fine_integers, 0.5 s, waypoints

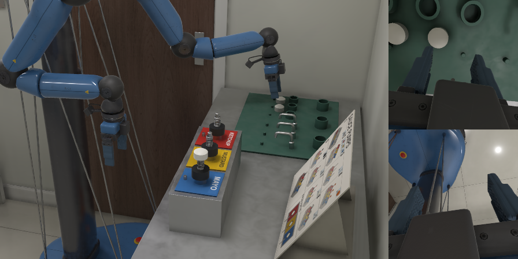R 162 -215 92, 0 0 -100, 0 -100 0, 94. L 599 378 98, 21 -2 -98, -5 -100 0, 56. Base. Camera 736 -1519 925, -21 86 -47, 97 24 1
16217,-21459,9174,31395,-78,20,9400,59943,37810,9778,31126,-752,3350,5630,0,0,0

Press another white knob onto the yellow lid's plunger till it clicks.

16216,-21464,9193,31391,-79,11,9400,60784,40333,6879,31190,-656,3401,5629,-16,-10,0
